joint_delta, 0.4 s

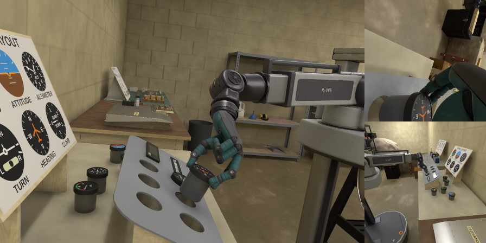R joints -1 87 50 41 -63 -143, 685 112 163, 75 6 -65, -33 90 -30, 51, tips 16 12 123, 24 79 123, 7 78 123, -8 29 64, -17 31 56. Torso joints 669. Base. Camera 1009 572 368, -48 -86 -18, -88 47 11

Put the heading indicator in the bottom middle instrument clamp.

R509487497517514472485t501529492i498485498m499481495r500500499l501500501 B500500500
